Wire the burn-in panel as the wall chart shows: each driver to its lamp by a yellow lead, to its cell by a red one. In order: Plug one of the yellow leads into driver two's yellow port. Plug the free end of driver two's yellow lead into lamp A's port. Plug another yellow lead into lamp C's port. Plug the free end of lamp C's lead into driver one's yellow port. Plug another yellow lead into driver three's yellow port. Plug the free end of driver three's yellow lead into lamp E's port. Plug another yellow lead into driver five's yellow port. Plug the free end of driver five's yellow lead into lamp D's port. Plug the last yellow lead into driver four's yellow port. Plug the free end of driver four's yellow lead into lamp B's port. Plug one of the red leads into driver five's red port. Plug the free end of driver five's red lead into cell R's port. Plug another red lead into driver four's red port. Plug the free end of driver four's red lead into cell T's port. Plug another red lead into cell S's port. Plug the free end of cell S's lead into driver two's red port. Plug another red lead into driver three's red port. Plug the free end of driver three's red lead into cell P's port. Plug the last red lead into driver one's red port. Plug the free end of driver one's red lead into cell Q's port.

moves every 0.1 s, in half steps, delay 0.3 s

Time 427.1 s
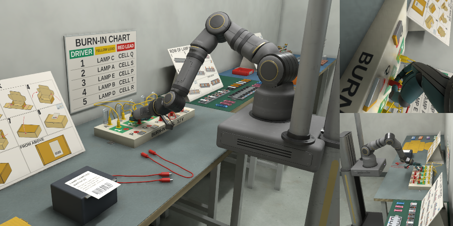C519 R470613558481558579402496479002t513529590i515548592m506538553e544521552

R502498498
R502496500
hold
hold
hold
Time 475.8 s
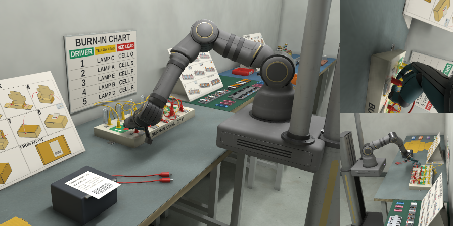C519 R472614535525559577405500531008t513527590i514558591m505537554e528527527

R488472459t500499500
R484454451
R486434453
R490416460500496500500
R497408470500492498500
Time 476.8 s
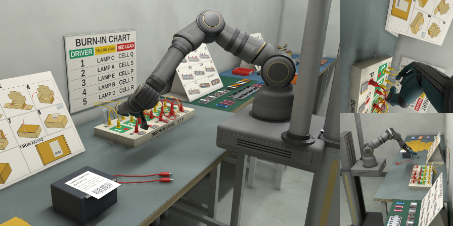C519 R469595522522559578404501527011t514523590i514556591m505536562e531517522

R502500464504452500500
R498500462504452500500
R496500462504452500500
R494500462502452500500
R492500462502452500500
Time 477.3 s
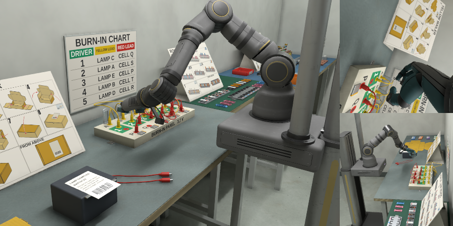C519 R469591516496556583400500495011t514523590i514556591m505536562e537509523

R490500462500452500500
R488498463498452500500
R488498463498452500500e515490519
R490498462496452498500e515492523
R490498464496452498500
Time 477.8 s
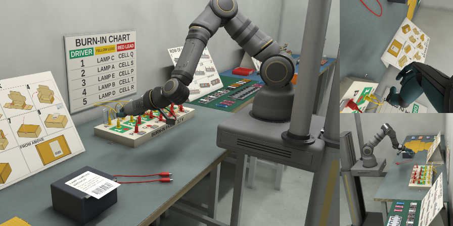C519 R467591507467554577408501460011t514523590i514556591m505536562e540505523

R492498464494452496500
R492498466494452492500
R494498468492454490500
R497498470489454487500
R499498470487456485500
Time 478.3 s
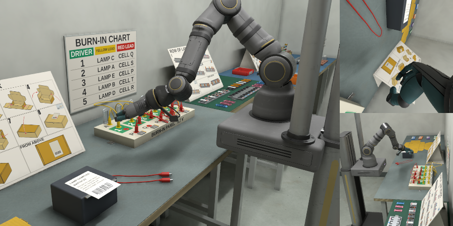C519 R464591498442556560428501430011t514523590i514556591m505536562e543503528

R501496472487458481500
R503496474487460477500
R507496476489462473500
R511496477488466469500
R513494479488468467500
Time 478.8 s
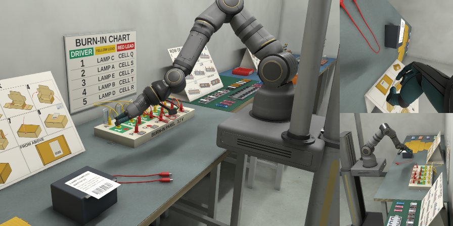C519 R463591489433566534455501411011t514523590i514556591m505536562e547503534

R517494479488470463500
R519496481490472460500
R523496481492476458500
R527496481492478456500e483502477
R529496483494482456500e481504473
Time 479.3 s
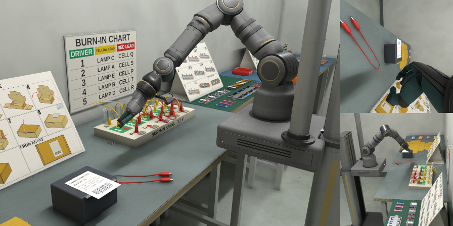C519 R465591483444582512480500402011t514523590i514556591m505536562e548505539

R531496482494484454500
R533498484496486454500
R533498486498486454500
R535498486498488454500
R535498484500490452500
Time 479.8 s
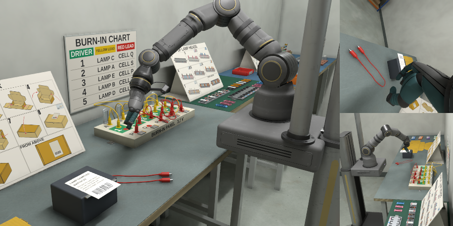C519 R472591479471596500495499400011t514523590i514556591m505536562e544506535

R535500484500492452500
R533500484502492452500
R533502484500492452500
R531510484502494452500
R529522483502494452500
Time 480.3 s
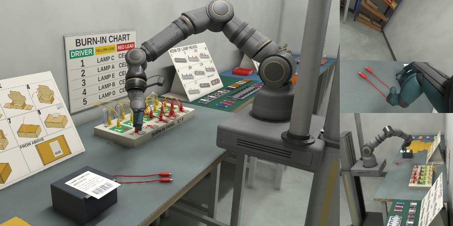C519 R480591475506600498503498400011t514523590i514556591m505536562e538510531

R527542483502496452500
R523564481502496452500
R517580485502496454500
R511588487502496456500
R508584492502498462500
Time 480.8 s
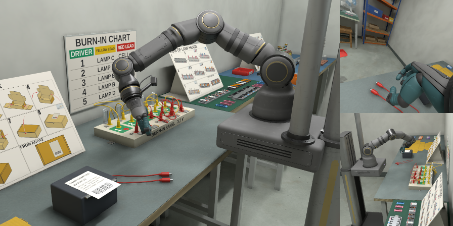C519 R488594471541591500507497400011t514523590i514556591m505536562e530521525

R506572496503498472500
R504552498501500482500
R502534502
R502518502500500498500
hold
